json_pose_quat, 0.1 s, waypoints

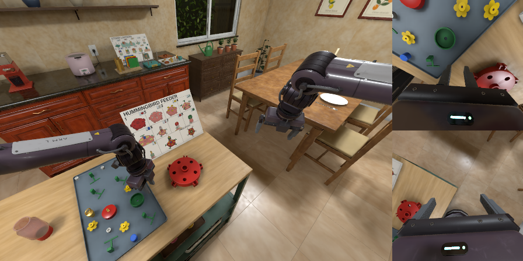R 549 -341 283, 27 -11 -96, -38 -92 -1, 110. L 463 168 87, -3 -11 -99, 95 -32 0, 30. Base. Camera 141 -7 679, 75 -5 -66, -7 -100 0
{"right": {"position": [0.549, -0.341, 0.283], "rotation": [0.026, 0.970, -0.195, 0.145], "gripper": 0.110}, "left": {"position": [0.463, 0.168, 0.087], "rotation": [0.035, 0.812, 0.581, -0.046], "gripper": 0.030}, "base": [0.000, 0.000, 0.000]}

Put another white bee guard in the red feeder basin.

{"right": {"rotation": [0.026, 0.970, -0.194, 0.145]}, "left": {"position": [0.406, 0.236, 0.087], "rotation": [0.014, 0.867, 0.497, -0.030]}, "base": [-0.001, -0.001, 0.001]}
